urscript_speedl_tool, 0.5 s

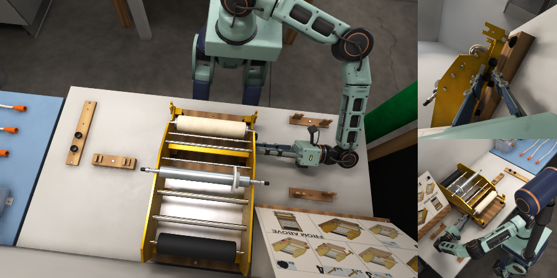R 187 794 243, -100 0 9, 6 81 59, 29. Base. Camera 871, 1 94 33, 100 -1 0

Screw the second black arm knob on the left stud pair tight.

speedl(in_tool([-0.001, -0.001, 0.000, 0.00, 0.00, -2.25]), a=5)
rq_move(201)
set_base([0.000, 0.000, 0.000])
